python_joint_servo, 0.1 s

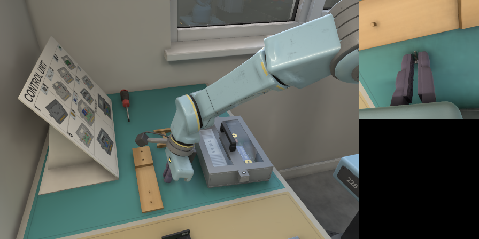R joints -6 57 -39 94 63 43 96, 651 -177 15, 34 0 -94, -3 -100 -1, 7. Torso joints 514. Base. Camera 738 264 495, -21 -80 -57, -97 25 1
arm.servo_j([-0.100, 0.996, -0.678, 1.648, 1.091, 0.757, 1.669])
arm.gripper.move(0.007)
torso.move(0.514)
base.move(0.000, 0.000, 0.000)

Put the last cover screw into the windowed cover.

arm.servo_j([-0.110, 0.965, -0.711, 1.634, 1.021, 0.802, 1.710])
arm.gripper.move(0.000)
